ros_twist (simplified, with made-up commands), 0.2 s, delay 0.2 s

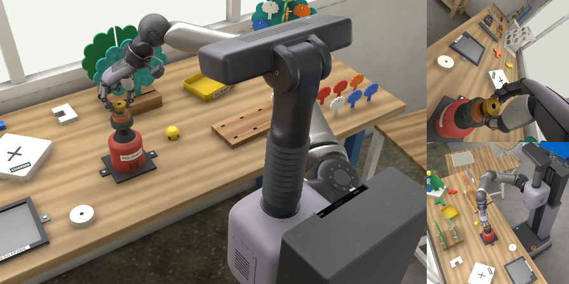R 529 66 189, 0 0 -100, 46 89 0, 26, tips 12 19 105, 20 59 106, 5 56 106, -9 34 55. Base. Camera -339 426 853, 61 -45 -65, -59 -81 0

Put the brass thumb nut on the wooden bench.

twist: {linear: {x: -0.003, y: -0.004, z: 0.036}, angular: {x: 0.00, y: 0.00, z: 0.00}}
gripper: {position: 0.009}
thumb: {thumb_x: 0.000, thumb_y: 0.005, thumb_z: 0.001}
index: {index_x: 0.000, index_y: 0.000, index_z: 0.000}
middle: {middle_x: 0.000, middle_y: -0.008, middle_z: -0.001}
ring: {ring_x: 0.000, ring_y: 0.000, ring_z: -0.006}
cmd_vel: {linear: {x: 0.000, y: 0.000}, angular: {z: 0.00}}
